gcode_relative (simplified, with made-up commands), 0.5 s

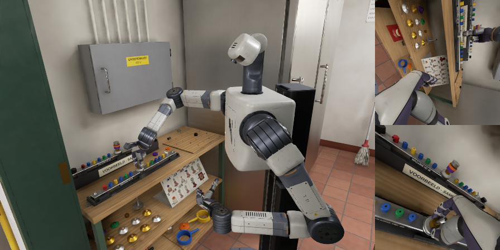R 550 -262 63, 0 0 -100, 58 -82 0, 16, tips 14 31 124, 24 62 125, 6 62 125, -10 43 56, -22 41 51. L 215 -46 53, -29 -92 26, -64 38 66, 96, tips 15 12 123, 21 -106 124, 4 -106 125, -13 -107 122, -28 -104 102. Base. Camera 330 808 662, -4 -94 -34, -100 6 -4

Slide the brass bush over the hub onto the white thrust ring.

T1 G91 G1 X0.0 Y0.0 Z0.0 A0.0 B0.0 C0.0 S25.1
T1 M100 (thumb) -1.2 -18.6 4.1
T1 M100 (index) 1.9 13.2 2.7
T1 M100 (middle) 0.6 10.2 2.2
